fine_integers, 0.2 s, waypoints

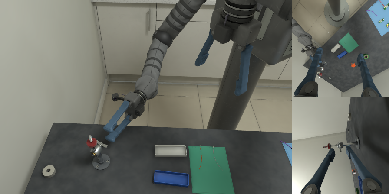R 649 32 883, 86 52 0, 0 0 -100, 40. L 376 177 1130, 0 0 -100, -9 100 0, 124. Camera 770 484 1522, -34 -61 -72, -87 49 0
64881,3197,88316,-14208,8039,-7998,3971,37628,17681,113006,1477,-31375,15,12400

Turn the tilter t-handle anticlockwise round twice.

64843,3340,88416,-14208,8038,-7998,2771,37629,17681,113002,1478,-31375,18,12400
